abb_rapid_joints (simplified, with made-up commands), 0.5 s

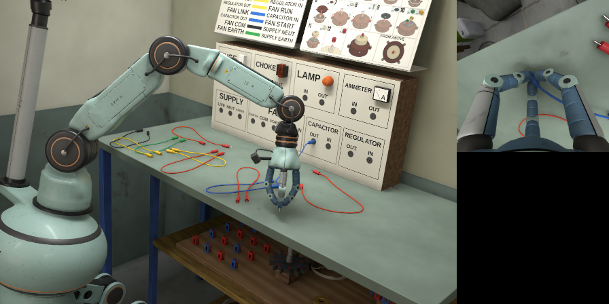R joints 49 29 78 -5 65 -85, 331 -459 40, -18 -16 -97, 75 61 -24, 9, tips 0 -13 144, 11 5 145, -11 5 145. Torso joints 101. Base. Camera -693 -1259 630, 67 66 -34, 72 -69 7
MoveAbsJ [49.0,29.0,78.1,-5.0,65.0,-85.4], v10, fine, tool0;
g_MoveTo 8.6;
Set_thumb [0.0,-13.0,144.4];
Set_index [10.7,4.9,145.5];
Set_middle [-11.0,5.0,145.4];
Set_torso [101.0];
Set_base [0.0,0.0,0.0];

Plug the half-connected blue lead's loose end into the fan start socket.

MoveAbsJ [47.3,26.4,78.1,-10.3,66.4,-87.6], v60, fine, tool0;
g_MoveTo 0.0;
Set_thumb [0.0,-7.2,141.5];
Set_index [-2.7,-0.5,138.0];
Set_middle [2.4,0.1,138.0];
